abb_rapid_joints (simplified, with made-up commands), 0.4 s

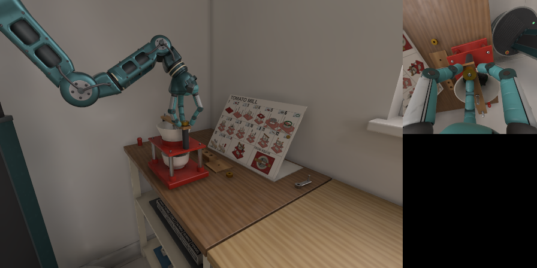R joints -44 24 97 -26 -90 -144, 447 289 234, -1 0 -100, -100 -2 1, 34, tips 0 -25 152, 22 13 153, -21 12 153. Torso joints 800. Base. Camera 662 -374 420, -22 92 -32, 97 23 -1
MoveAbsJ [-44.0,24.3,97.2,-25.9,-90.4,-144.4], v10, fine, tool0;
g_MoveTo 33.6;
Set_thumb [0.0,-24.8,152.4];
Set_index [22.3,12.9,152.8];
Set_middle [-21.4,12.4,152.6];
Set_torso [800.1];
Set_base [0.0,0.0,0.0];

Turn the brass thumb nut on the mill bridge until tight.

MoveAbsJ [-40.4,21.8,101.5,-9.9,-84.1,-167.4], v200, fine, tool0;
g_MoveTo 0.0;
Set_thumb [0.0,-6.5,145.2];
Set_index [-0.3,0.4,141.4];
Set_middle [0.3,0.1,141.3];
